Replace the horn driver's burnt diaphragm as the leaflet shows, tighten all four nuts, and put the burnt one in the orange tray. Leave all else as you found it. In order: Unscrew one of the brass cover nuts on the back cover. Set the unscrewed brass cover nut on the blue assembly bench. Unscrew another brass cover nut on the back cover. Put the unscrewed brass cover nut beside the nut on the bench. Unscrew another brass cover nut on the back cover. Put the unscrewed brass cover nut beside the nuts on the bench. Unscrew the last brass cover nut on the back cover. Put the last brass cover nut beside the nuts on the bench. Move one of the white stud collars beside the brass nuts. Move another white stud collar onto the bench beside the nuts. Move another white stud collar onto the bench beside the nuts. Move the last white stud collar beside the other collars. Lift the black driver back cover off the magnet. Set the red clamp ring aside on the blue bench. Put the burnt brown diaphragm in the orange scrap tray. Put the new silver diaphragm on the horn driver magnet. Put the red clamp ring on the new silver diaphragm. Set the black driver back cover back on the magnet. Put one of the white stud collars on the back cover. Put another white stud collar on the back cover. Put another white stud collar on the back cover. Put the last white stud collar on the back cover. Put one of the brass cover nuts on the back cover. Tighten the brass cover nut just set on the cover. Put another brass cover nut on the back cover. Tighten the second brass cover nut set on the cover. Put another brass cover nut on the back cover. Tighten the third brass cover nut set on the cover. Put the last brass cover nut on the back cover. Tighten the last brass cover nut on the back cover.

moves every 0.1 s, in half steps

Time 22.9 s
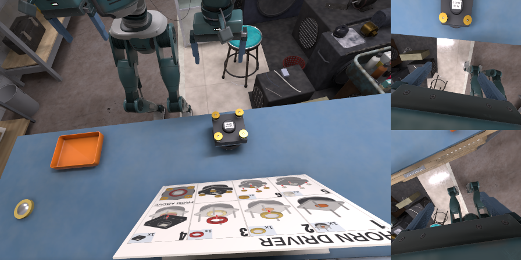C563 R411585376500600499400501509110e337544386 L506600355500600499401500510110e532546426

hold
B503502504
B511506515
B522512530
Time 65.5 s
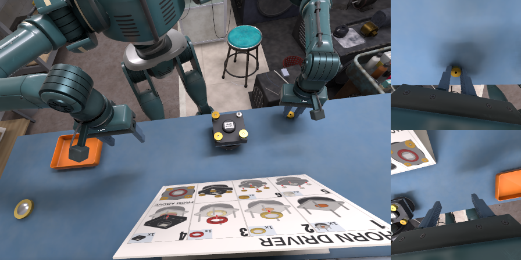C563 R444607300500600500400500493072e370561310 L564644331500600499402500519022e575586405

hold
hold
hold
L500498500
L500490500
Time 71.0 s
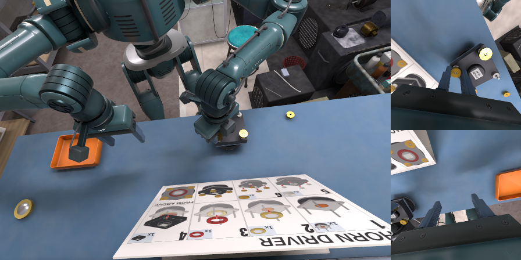C563 R444607299500600500400500493072e370561310 L503627306500600499564501576022e548580366

L500498500498388501500e501502502
L500498500498388501500
L500498500498386501500
L501500502498386501500
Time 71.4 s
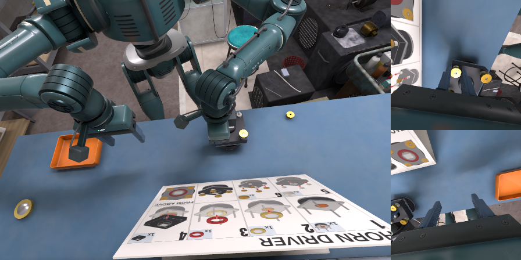C563 R444607299500600500400500493072e370561310 L503626306500600499486501599022e548581366

L501500502498386501500e500504500
L501500502498388501500
L501500502500388500500
L501500502500386500500e500502500
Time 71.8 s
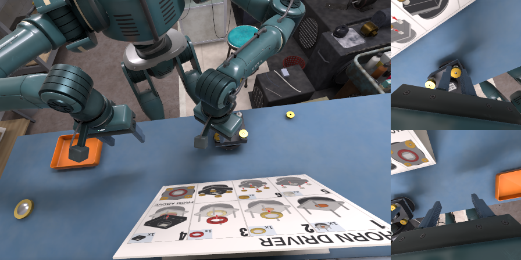C563 R444607299500600500400500493072e370561310 L503626306500600498423501563022e548583366

L501500502501386502500
L501500502500386503500
L501500502498388501500
L500500500500388500500
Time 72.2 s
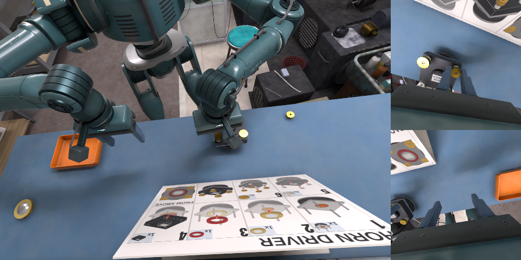C563 R444607299500600500400500493072e370561310 L503626306500600498401500484022e548584366

L498500501501388502500e497506500
L498500501500388503500
L498500501498386501500
L498500501498386501500
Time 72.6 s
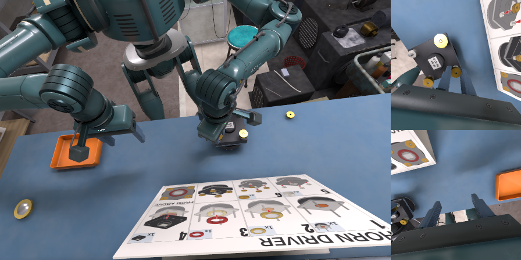C563 R444607299500600500400500493072e370561310 L504626306500600499456499410022e547586366

L498500501498388501500e500506500
L498500501498388501500
L498500501498394501500
L500500500498432501500
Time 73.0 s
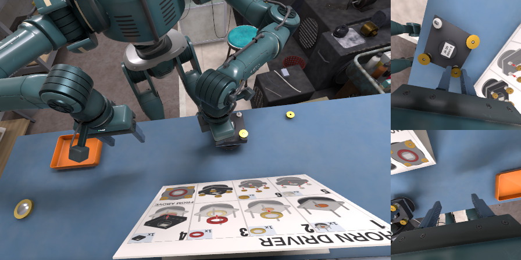C563 R444607299500600500400500493072e370561310 L504626306500600499536499407022e546588366

hold
hold
hold
L498500501500500500510
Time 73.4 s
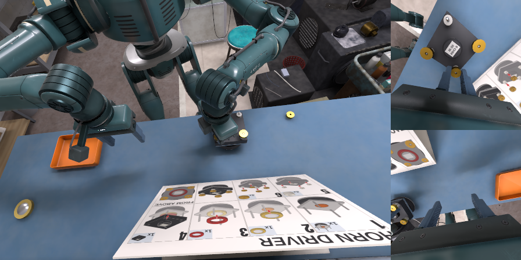C563 R444607299500600500400500493072e370561310 L504626306500600499545499411022e546589366

L498500501500500500509
hold
hold
L502500499500526500500
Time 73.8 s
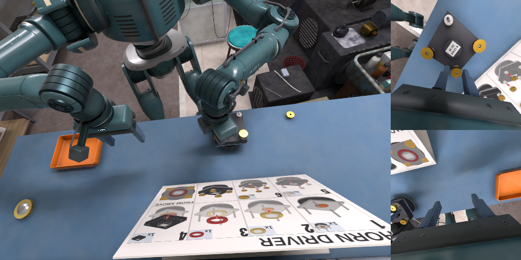C563 R444607300500600500400500493072e370561310 L503626307500600499543499410031e546589366

L502500499500574500500
L500498500500606500500e506484501
L500498500500616500500
L500500500500618500500
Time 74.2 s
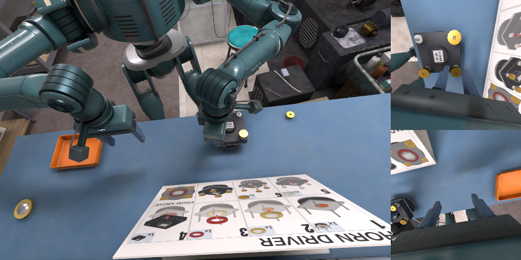C563 R444607300500600500400500493072e370561310 L503626307500600499468499405031e547586366

L500502500502618499500
L500500500500618497500
L500498500500618500500e502488499
L500500500500620500500
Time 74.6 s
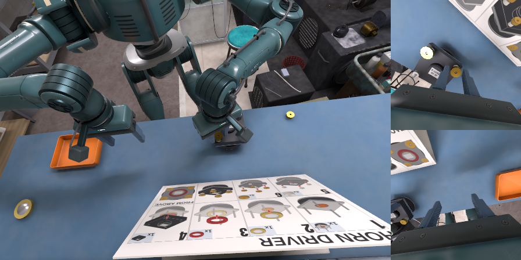C563 R444607299500600500400500493072e370561310 L503626307500600499406499465031e547585366

L500500500500618500500
L500500500502618499500e502486499
L500500500502618499500
L500500500500618500500
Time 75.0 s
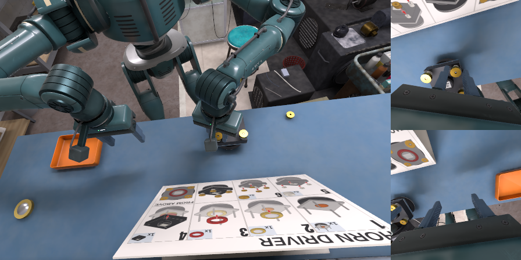C563 R444607300500600500400500493072e370561310 L503626307500600499409500541031e548582366

L500500500500616500500
L500500500499618498500
L500500500499620498500e504486502
L502500499502620499500
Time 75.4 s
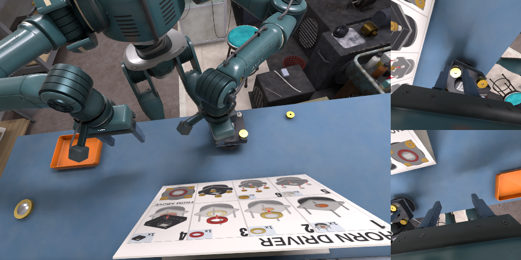C563 R444607299500600500400500493072e370561310 L503626307500600498484502599031e548581367

L500500500502618499500
L500500500500616500500
L500500500500618500500
L500500500500618500500
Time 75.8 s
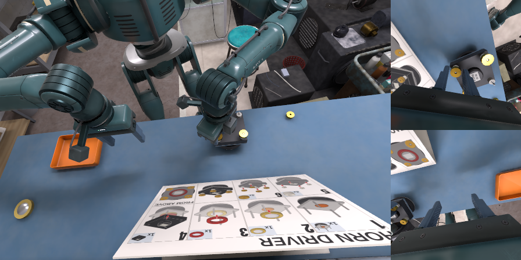C563 R444607300500600500400500493072e370561310 L503626307500600499566501575031e548580366

L500500500499620498500e503488500
L500500500499618498500
L500498500502618499500
L500500500502604499500
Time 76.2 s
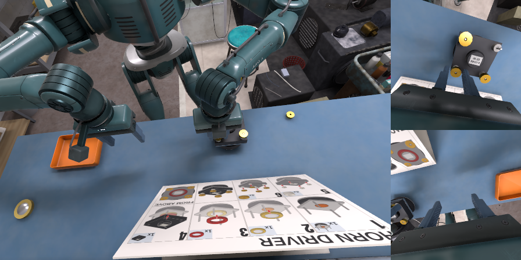C563 R444607300500600500400500493072e370562310 L503626307500600499600500497031e549579366

L500500500500574500500
L500500500500542500484
L500500500500518500500
hold
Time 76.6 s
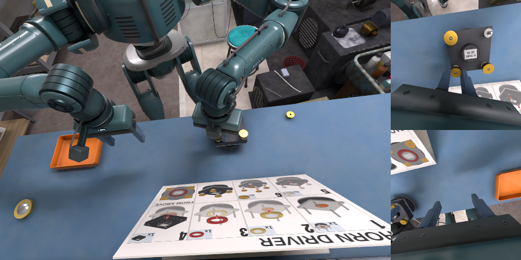C563 R444607300500600500400500493072e370562310 L503626307500600499595499470023e549579366

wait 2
L500500500500500500492
L500500500500474500500
L500500500500430500500e503496503
L500500500498398501500
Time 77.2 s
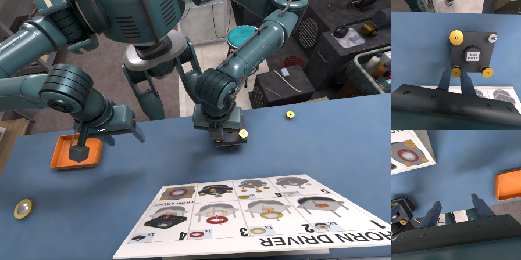C563 R444607300500600500400500493072e370562310 L503626307500600499599500484022e548579366

L500500500498388501500
L500500500498386501500
L500500500500386503500
L500500500500386503500e501502502
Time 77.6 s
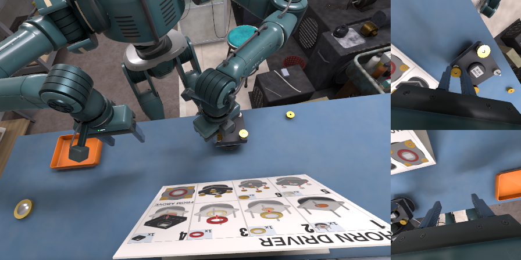C563 R444607300500600500400500493072e370562310 L503626307500600499578501562022e548580366

L500500500498386501500
L500500500500386500500
L501500502500388500500
L501500502498388501500e500506500
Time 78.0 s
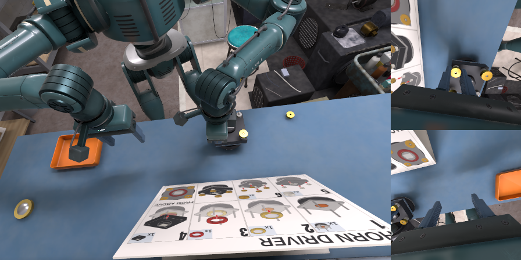C563 R444607299500600500400500493072e370561310 L503626306500600499495501600022e548581366

L501500502498386501500
L501500502498388501500
L501500502500388500500e500502500
L501500502501388502500
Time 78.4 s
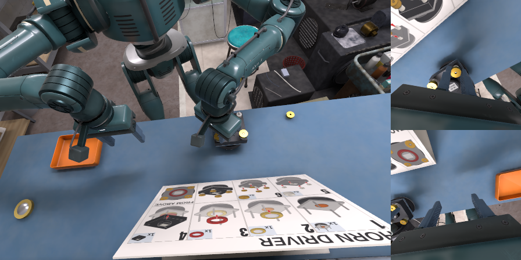C563 R444607299500600500400500493072e370561310 L503626306500600498422501562022e548582366

L501500502501386502500
L501500502500386500500
L501500502500388500500e501502502
L501500502498386501500
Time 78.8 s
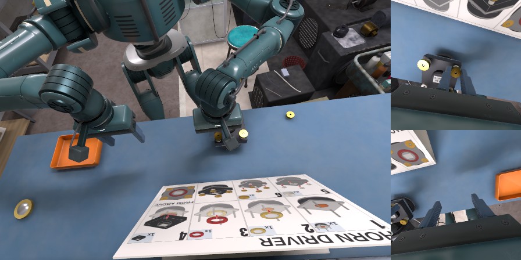C563 R444607299500600500400500493072e370562310 L503626306500600499402500483022e548583366

L501500502498388501500
L498500501500388503500
L498500501500386503500
L498500501500386503500e498508501
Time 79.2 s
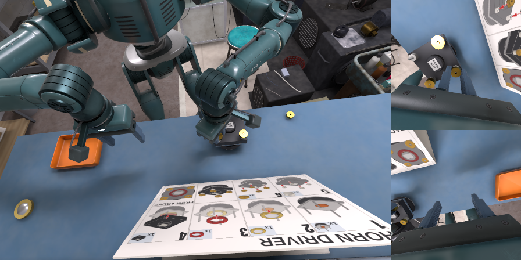C563 R444607299500600500400500493072e370562310 L503626306500600499448499415022e547586366

L498500501498388501500
L498500501498388501500
L498500501498386501500
L498500501498412501500e501504502
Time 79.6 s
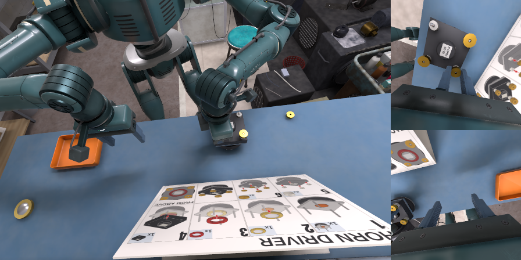C563 R444607299500600500400500493072e370561310 L504626306500600499529499404022e546588366

L500500500500458500500
L500500500500490500500
hold
hold
L498500501500500500510
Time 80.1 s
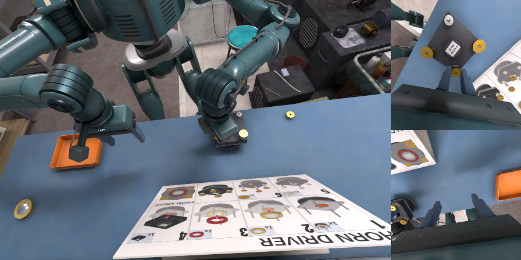C563 R444607299500600500400500493072e370561310 L504626306500600499547499412022e546588366

L498500501500500500509
hold
hold
L502500499500526500500
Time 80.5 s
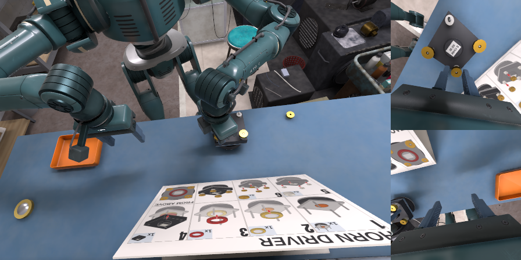C563 R444607300500600500400500493072e370561310 L503626307500600499547499412031e546588366

L502500499500574500500
L500500500500606500500
L500500500500618500500
L500500500500620500500
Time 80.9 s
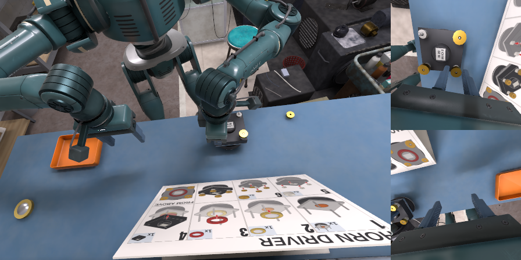C563 R444607300500600500400500493072e370561310 L503626307500600498491498400031e547587366

L500500500502618499500e503486500
L500500500502618499500
L500500500500620500500
L500502500500618500500
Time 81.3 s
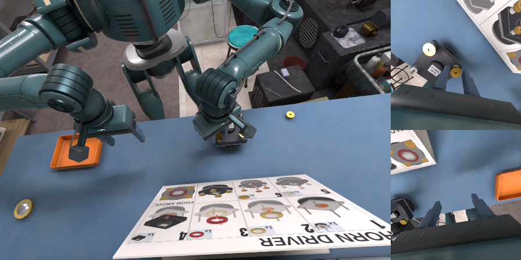C563 R444607299500600500400500493072e370561310 L503626307500600499411499454031e548585366

L500500500499620498500e502490499
L500500500500620497500
L500500500502618499500
L500500500502618499500e504486502
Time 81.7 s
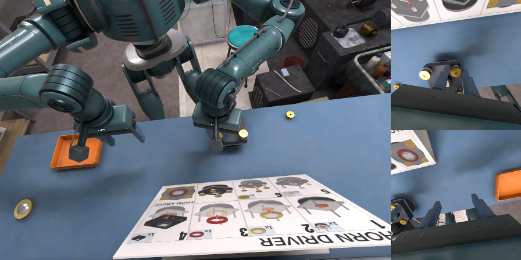C563 R444607300500600500400500493072e370561310 L503626307500600499404501529031e548583366

L500500500500620500500
L500498500500620500500
L500498500500620500500
L500500500500620500500
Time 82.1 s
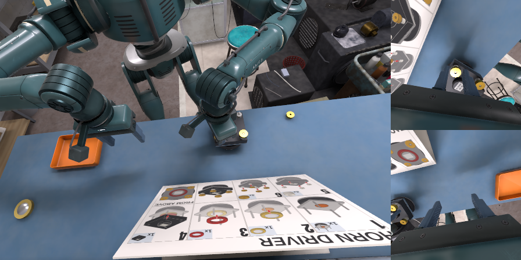C563 R444607299500600500400500493072e370561310 L503626307500600499473501596031e548581366

L500500500502618499500
L500500500500618497500e499490498
L500500500499620498500
L500500500500618500500
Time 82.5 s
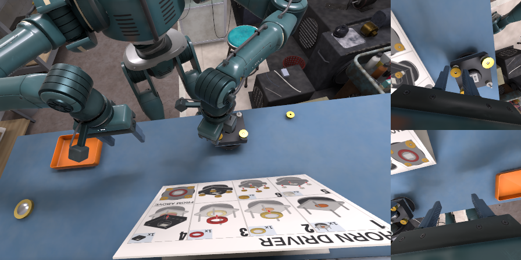C563 R444607299500600500400500493072e370561310 L503626307500600498558501582031e548580366

L500502500502618499500
L500500500500618500500e504490502
L500500500500618500500
L502498499500602500500
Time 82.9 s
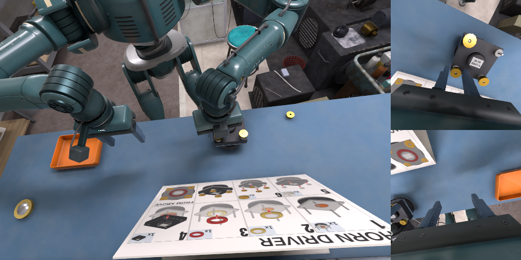C563 R444608300500600500400500493072e370562310 L503626307500600499600500507031e549579367

L500498500500574500500
L500502500500542500484
L500502500500518500500
hold
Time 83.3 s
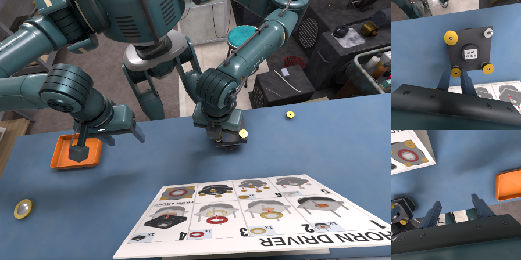C563 R444607300500600500400500493072e370562310 L503626307500600499595500470023e549579366

hold
L500500500500474500500
L500500500500430500492
L500500500500398500500e501496502
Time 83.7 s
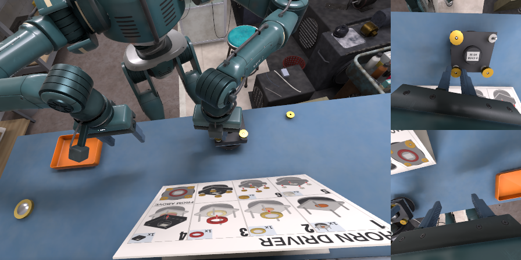C563 R444607300500600500400500493072e370562310 L503626307500600499600500493022e549579366

L500500500500388500500
L500500500500388500500
L500500500498386501500
L500500500498386501500
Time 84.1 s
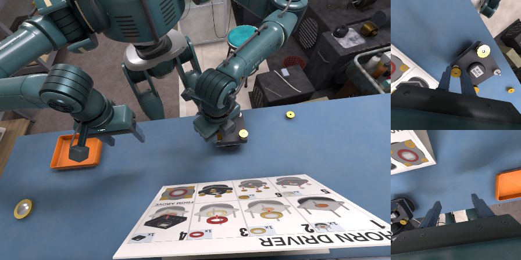C563 R444607300500600500400500493072e370562310 L503626307500600499571501570022e548580366

L500500500498388501500
L500500500498386501500e501502502
L500500500498388501500
L501500502498386501500
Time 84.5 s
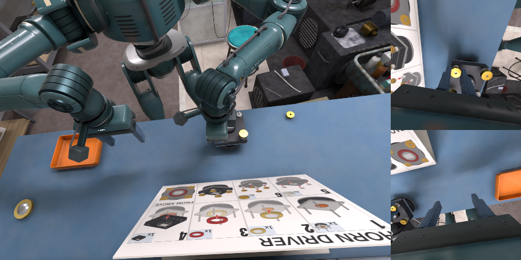C563 R444607299500600500400500493072e370561310 L503626306500600499495501600022e548581366

L501500502498386501500
L501500502498386501500e500504500
L501500502500388500500
L501500502500388500500
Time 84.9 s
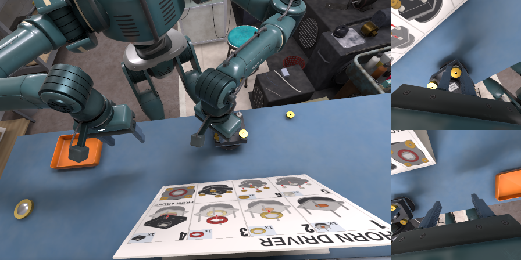C563 R444607299500600500400500493072e370561310 L503626306500600499422501563022e548582366

L501500502498386501500e500506500
L501500502498386501500
L501500502500388503500
L501500502501388502500e501502502
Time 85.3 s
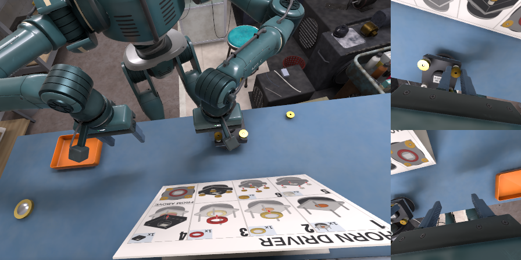C563 R444607299500600500400500493072e370561310 L503626306500600498400500493022e548584366

L498500501501388502500
L498500501500386500500
L498500501498386501500
L498500501498388501500
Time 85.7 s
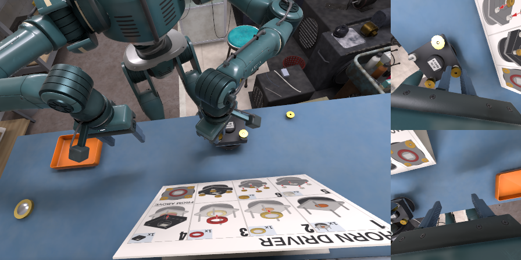C563 R444607299500600500400500493072e370561310 L503626306500600499448499415022e547585366

L498500501498388501500
L498500501498388501500e498508501
L498500501498386501500
L498500501498412501500
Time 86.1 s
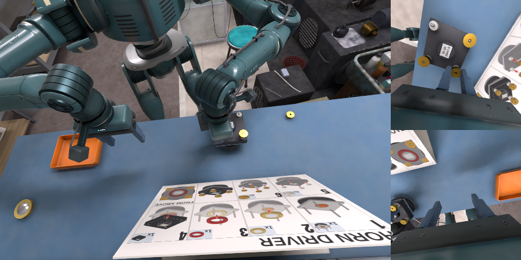C563 R444607299500600500400500493072e370561310 L504626306501600499529499404022e546587366

L500500500498458501500
hold
hold
L500500500498500501510
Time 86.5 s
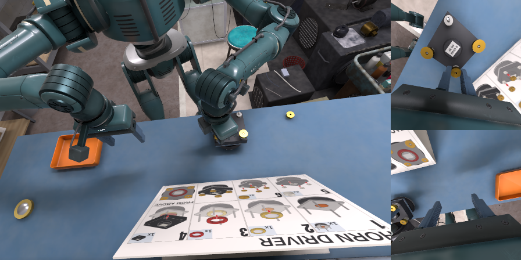C563 R444607300500600500400500493072e370561310 L504626306500600499546499411022e546588366

L500500500500500500509
L500500500500500500500
hold
L500500500500508500500
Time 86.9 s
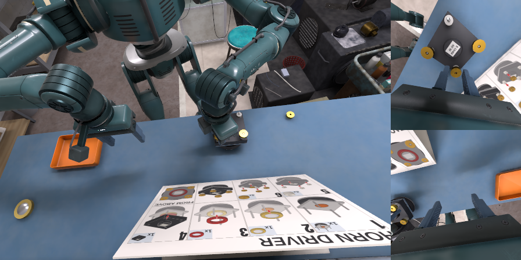C563 R444607299500600500400500493072e370561310 L503626306500600499546499411031e546588366

L500500500500548500500
L500500500500592500500e506486501
L500500500500614500500
L500498500500618500500
